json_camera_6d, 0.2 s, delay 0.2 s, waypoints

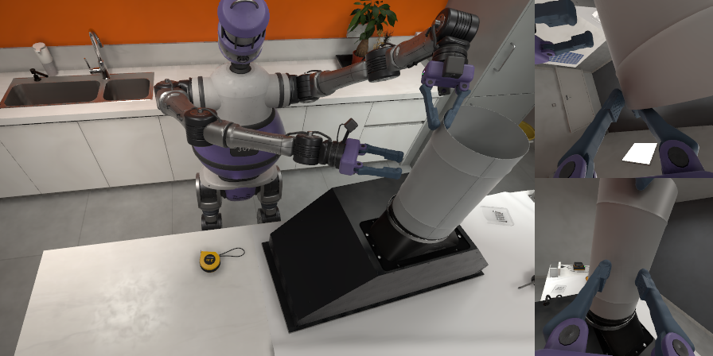R 298 -32 751, 94 19 -28, -33 71 -62, 40. L 346 -110 647, -21 97 -12, 96 18 -19, 1. Camera 1034, 6 -64 -76
{"right": {"position": [0.298, -0.032, 0.751], "rotation": [-0.082, -0.672, -0.736, -0.332, 0.715, -0.615], "gripper": 0.040}, "left": {"position": [0.346, -0.110, 0.647], "rotation": [0.164, 0.160, 0.973, 0.965, 0.181, -0.192], "gripper": 0.001}}

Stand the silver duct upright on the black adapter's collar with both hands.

{"right": {"position": [0.298, -0.032, 0.751], "rotation": [-0.082, -0.672, -0.736, -0.332, 0.714, -0.616], "gripper": 0.040}, "left": {"position": [0.348, -0.105, 0.655], "rotation": [0.165, 0.160, 0.973, 0.964, 0.182, -0.193], "gripper": 0.000}}
